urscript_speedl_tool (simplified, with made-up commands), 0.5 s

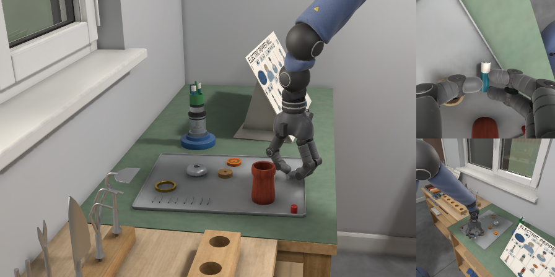R 202 624 1280, 0 100 -3, 71 -2 -70, 7, tips 0 -17 158, 15 13 159, -15 13 160. Base. Camera 647, -1 37 93, 100 3 0

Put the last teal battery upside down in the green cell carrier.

speedl(in_tool([0.011, -0.070, -0.106, 0.30, -0.40, 0.27]), a=5)
rq_move(255)
set_thumb([0.000, 0.005, -0.001])
set_index([0.000, -0.006, -0.002])
set_middle([0.000, -0.008, -0.002])
set_base([0.000, 0.000, 0.000])
